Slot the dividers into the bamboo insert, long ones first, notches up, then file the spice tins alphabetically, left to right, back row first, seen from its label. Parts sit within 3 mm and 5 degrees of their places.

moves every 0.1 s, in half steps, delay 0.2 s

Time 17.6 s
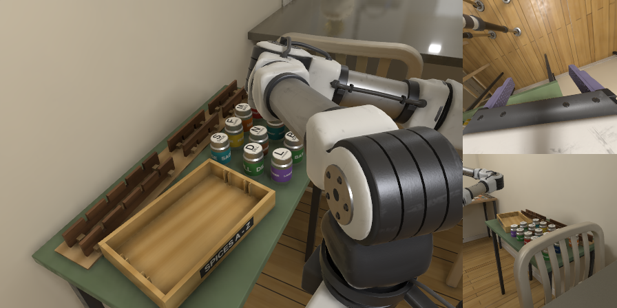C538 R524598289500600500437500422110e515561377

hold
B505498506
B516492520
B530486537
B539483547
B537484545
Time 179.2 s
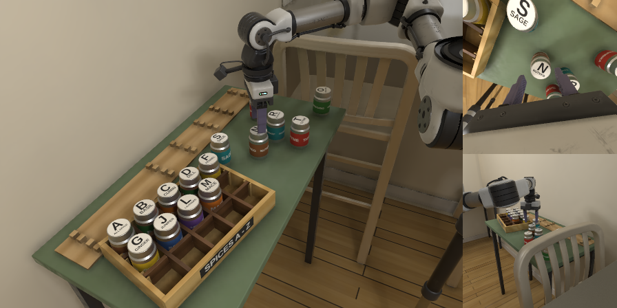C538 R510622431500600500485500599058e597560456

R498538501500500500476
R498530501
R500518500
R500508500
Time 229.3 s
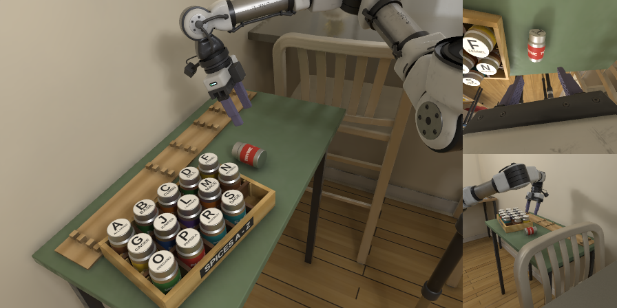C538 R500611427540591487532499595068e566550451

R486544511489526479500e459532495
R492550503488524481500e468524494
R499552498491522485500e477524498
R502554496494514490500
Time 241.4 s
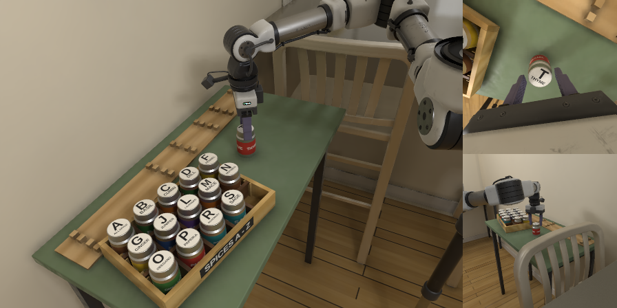C538 R502629435501600501490499599052e589561456

hold
R500492500
R500476500
R500444500
R502418499
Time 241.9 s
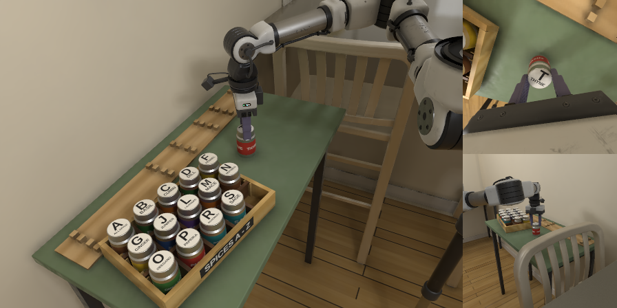C538 R501629435500600501490499599043e589561456

R503402489
R502404473
R501422445
R503448418
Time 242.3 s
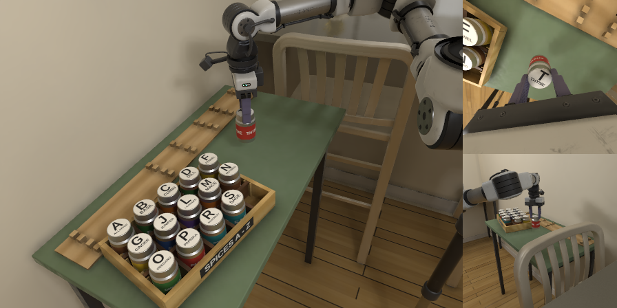C538 R502614434500600501490499599043e590553454

R505474401e468496498
R503490395e457518506
R501498391e450510503
R503500390e448486492
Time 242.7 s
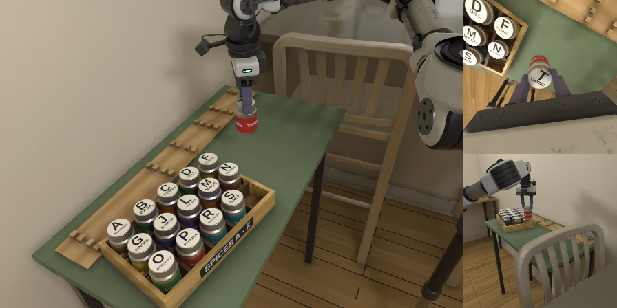C538 R502602419500600502490498599043e586547452

R504502396498500501500e444490490
R503504409e439516496
R501510426e444520497
R501514445e459508495
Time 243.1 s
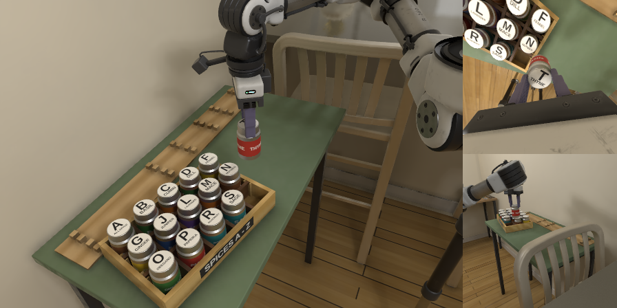C538 R503602396500600502490498599043e575546451

R502514466
R501514483
hold
hold
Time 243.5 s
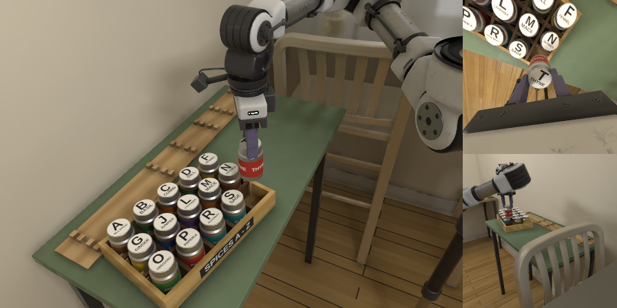C538 R504605384500600501490499599043e566549450

R500500500
hold
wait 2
R500512500
R500526500
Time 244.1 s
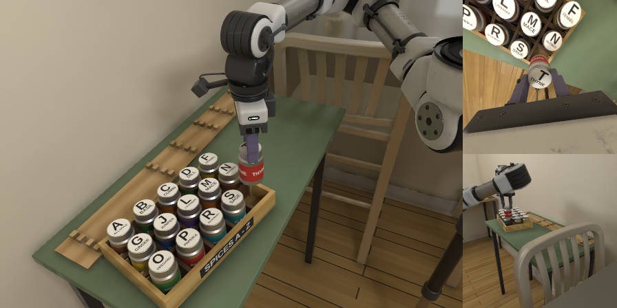C538 R504606383500600501490499599043e565549450

R500540500
R500548500
R500548500
R499542498
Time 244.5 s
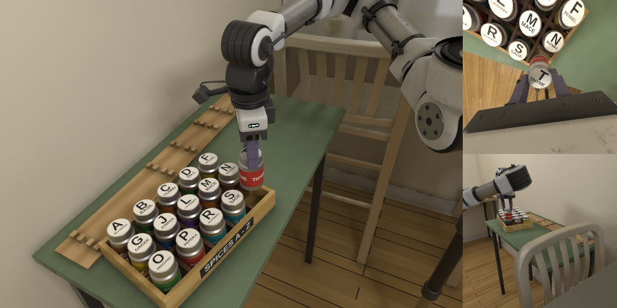C538 R504611383500600501490499600043e564551451

R500538500
R500536500
R500536500
R500532500
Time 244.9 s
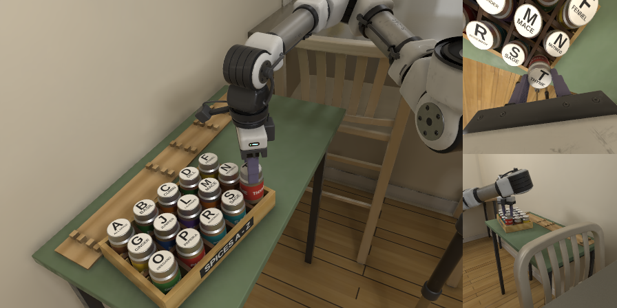C538 R504620383500600501490499600043e563555451

R500524500
R500516500500500500515
R500508500
hold
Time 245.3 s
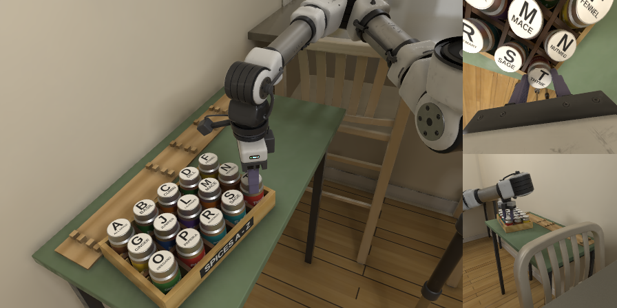C538 R504627383500600501490499599043e562558452

hold
hold
hold
R500488500
R500474500
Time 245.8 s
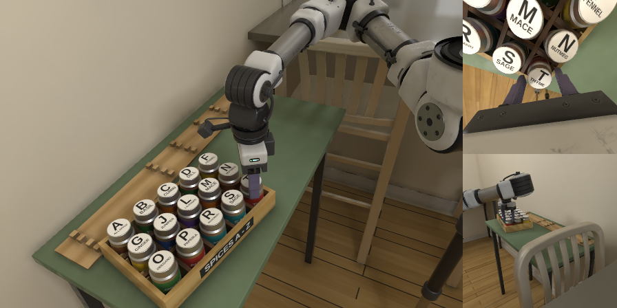C538 R504628383500600501490499599058e562558452

R500448500
R500426500
R500410500
R502404499e511466491
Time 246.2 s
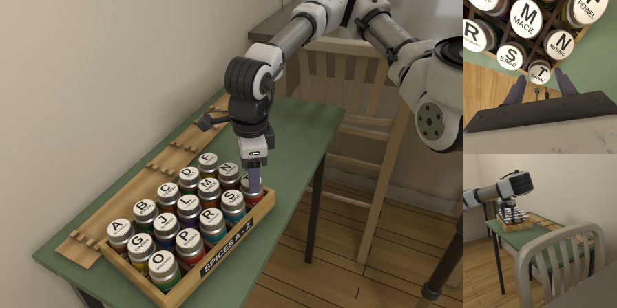C538 R504623383500600501490499600058e563555452

R501408502
R501418502
R500434500
R502448499
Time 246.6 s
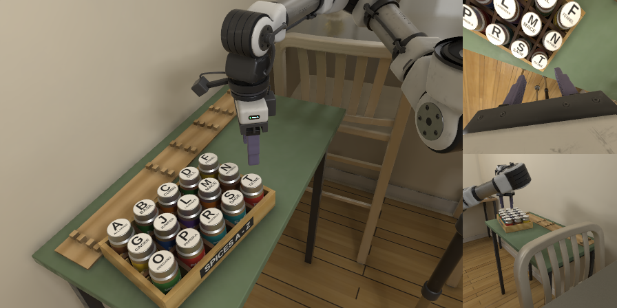C538 R504603383500600501490499599058e565548450

R500464500
R500478500
hold
R500498500
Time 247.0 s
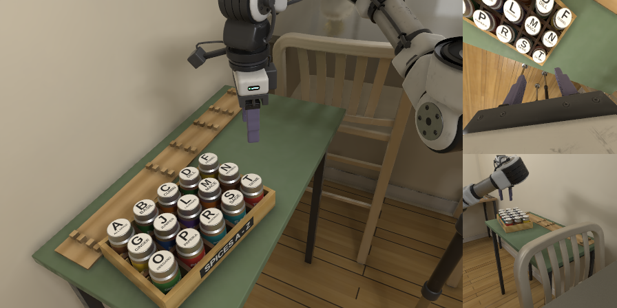C538 R504592383500600501490499599058e567543448

hold
hold
hold
hold
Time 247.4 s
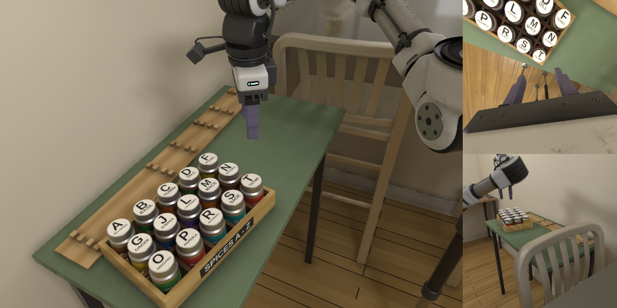C538 R504591383500600501490499599058e567543448

hold
hold
hold
hold
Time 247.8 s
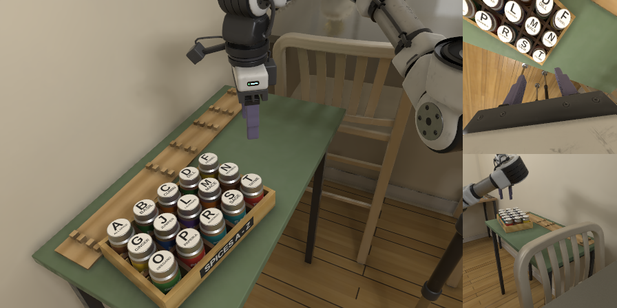C538 R504591383500600501490499599058e567543448

hold
hold
hold
hold
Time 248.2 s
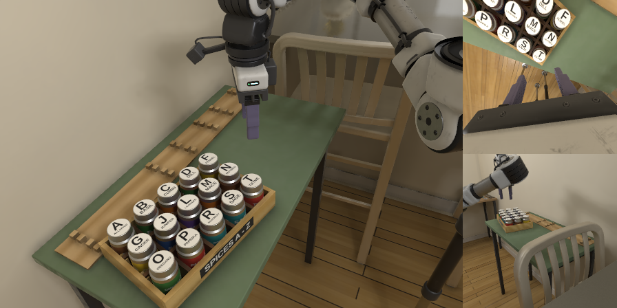C538 R504591383500600501490499599058e567543448

done
